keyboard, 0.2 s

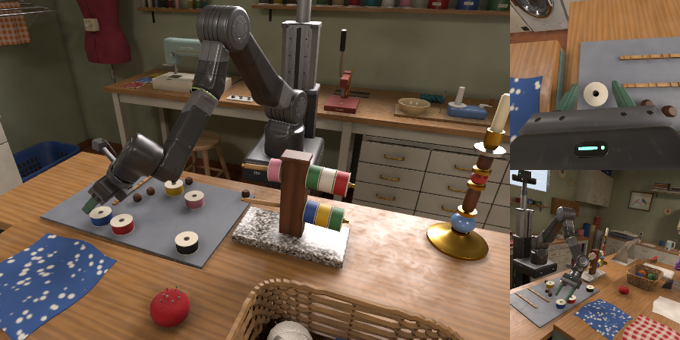R -402 500 744, -67 71 23, 32 0 95, 63. Base. Camera 570, 0 48 88, 100 0 0

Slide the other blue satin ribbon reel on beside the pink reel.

> a1 f16 w1
